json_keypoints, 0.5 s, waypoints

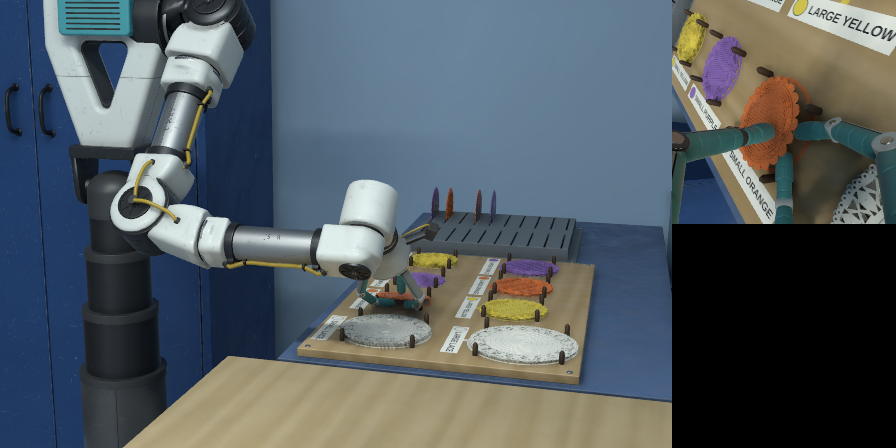R -8 -537 812, 74 0 -67, -67 0 -74, 19, tips 0 -16 199, 14 8 200, -14 8 200. Base. Camera -1578 -878 1300, 94 27 -22, 28 -96 0
{"arm": {"points": [-96.8, -537.5, 892.4, 5.5, -537.6, 826.6, -21.0, -537.4, 797.3], "thumb": [0.0, -15.9, 199.4], "index": [14.1, 8.3, 199.6], "middle": [-13.8, 8.3, 199.6]}, "base": [0.0, 0.0, 0.000]}

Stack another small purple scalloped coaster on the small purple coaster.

{"arm": {"points": [-102.7, -537.7, 892.9, -0.7, -537.7, 826.7, -26.5, -537.6, 798.2], "thumb": [0.0, -15.8, 199.4], "index": [13.9, 8.0, 199.7], "middle": [-13.6, 8.2, 199.6]}}
